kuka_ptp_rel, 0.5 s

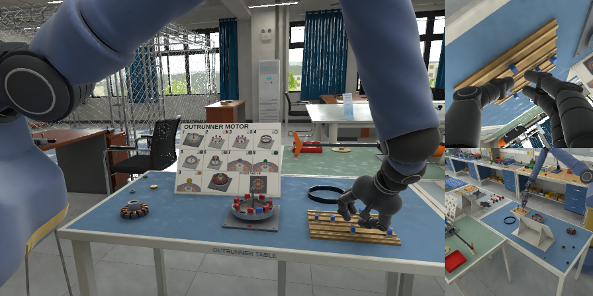R joints 19 124 -99 105 31 21 49, 273 -913 58, 65 5 -76, 50 72 48, 14, tips 0 -19 176, 15 18 178, -15 17 178. Torso joints 655. Base. Camera -493 -601 441, 97 6 -23, 6 -100 -4

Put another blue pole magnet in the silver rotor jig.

PTP_REL {A1 -0.02, A2 -0.17, A3 0.25, A4 -0.11, A5 -0.20, A6 -0.09, A7 0.06}
GRIP(13.5)
